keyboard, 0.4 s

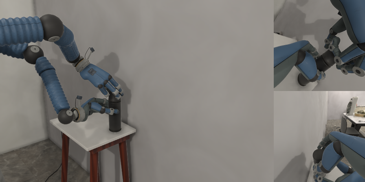R -132 513 1480, 46 82 35, 60 0 -80, 83, tips 26 20 198, 42 129 200, 11 129 200, -19 65 106. L -136 615 1483, 95 22 23, 24 1 -97, 66, tips 26 -26 198, 36 -117 199, 6 -119 200, -21 -117 194. Camera 1441, 0 32 95, 100 -1 0

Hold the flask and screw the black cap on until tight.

R> s1 L> x14
